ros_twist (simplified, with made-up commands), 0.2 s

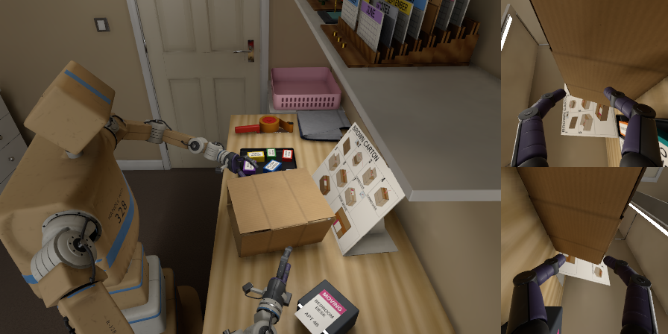R 543 -242 115, 58 81 0, 0 0 100, 60, tips 0 -38 146, 0 38 147. L 548 161 122, 56 -83 -1, 0 1 -100, 60, tips 0 39 146, 0 -38 147. Base. Camera 316 -777 872, 18 78 -60, 97 -24 -2

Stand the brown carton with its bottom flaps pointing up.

right_twist: {linear: {x: -0.003, y: 0.046, z: 0.013}, angular: {x: 0.00, y: 0.00, z: 0.00}}
right_gripper: {position: 0.060}
right_thumb: {thumb_x: 0.000, thumb_y: 0.000, thumb_z: 0.000}
right_index: {index_x: 0.000, index_y: 0.000, index_z: 0.000}
left_twist: {linear: {x: 0.000, y: -0.004, z: -0.003}, angular: {x: 0.00, y: 0.00, z: 0.00}}
left_gripper: {position: 0.060}
left_thumb: {thumb_x: 0.000, thumb_y: 0.000, thumb_z: 0.000}
left_index: {index_x: 0.000, index_y: 0.000, index_z: 0.000}
cmd_vel: {linear: {x: 0.000, y: 0.000}, angular: {z: 0.00}}
